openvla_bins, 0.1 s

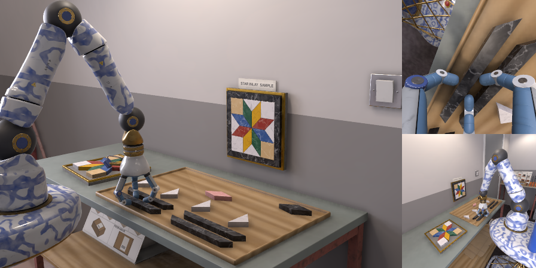R -192 204 1309, 3 98 22, 75 -17 65, 40, tips 0 -28 133, 24 14 133, -24 14 133. Base. Camera 491, -2 -98 -22

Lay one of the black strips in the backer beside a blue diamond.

128 128 128 128 128 128 69 128 129 128 127 128 128 129 127 128 128 128 128
